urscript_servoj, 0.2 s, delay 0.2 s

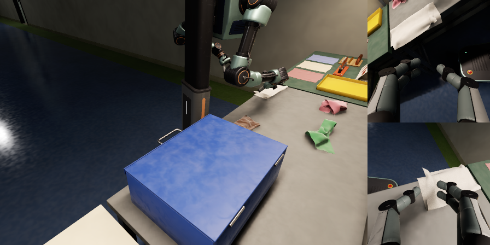R joints -26 6 112 54 -69 -19, 340 -98 893, 29 71 -65, 91 0 41, 32, tips 0 -25 145, 12 24 147, -12 24 147. L joints -26 36 103 85 -57 -25, 346 236 894, 29 -70 -65, -91 0 -41, 32, tips 0 25 145, 12 -24 146, -12 -24 146. Torso joints 849. Base. Camera -701 -1060 1458, 37 76 -54, 90 -43 0
servoj([-0.4466, 0.1063, 1.9462, 0.9361, -1.1985, -0.3306]) # right
rq_move(190) # right
set_thumb([0.000, -0.025, 0.145]) # right
set_index([0.012, 0.024, 0.147]) # right
set_middle([-0.012, 0.024, 0.147]) # right
servoj([-0.4616, 0.6367, 1.8038, 1.4869, -0.9939, -0.4285]) # left
rq_move(190) # left
set_thumb([0.000, 0.025, 0.145]) # left
set_index([0.012, -0.024, 0.146]) # left
set_middle([-0.012, -0.024, 0.146]) # left
set_torso([0.849])
set_base([0.000, 0.000, 0.0000])

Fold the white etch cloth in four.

servoj([-0.4471, 0.1018, 1.9478, 0.9309, -1.2000, -0.3307]) # right
servoj([-0.4610, 0.6386, 1.8003, 1.4918, -0.9943, -0.4322]) # left
rq_move(189) # left
set_thumb([0.000, 0.025, 0.146]) # left
set_index([0.012, -0.025, 0.146]) # left
set_base([-0.001, -0.039, 0.1051])
